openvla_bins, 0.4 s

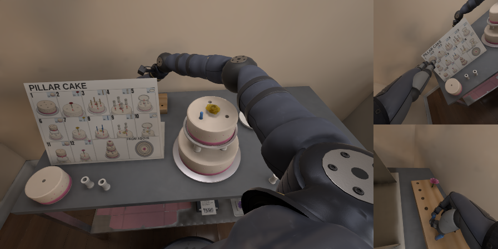R -209 -117 780, -21 82 53, -79 -46 41, 0, tips 15 34 124, 17 53 126, 7 44 68, -10 41 61, -21 39 55. L -442 92 260, 1 64 77, 1 77 -64, 30, tips 55 -104 75, 26 -143 97, 4 -153 102, -17 -145 97, -40 -123 85. Base. Head -35 49. Camera 585, 0 -66 -75

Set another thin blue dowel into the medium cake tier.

128 97 92 128 128 128 0 128 128 128 128 128 128 128 128 126 128 128 126 127 129 126 128 128 128 128 128 128 79 128 128 128 128 128 128 128 128 128 128 128 128 128 128 128 128 128 128 128 128
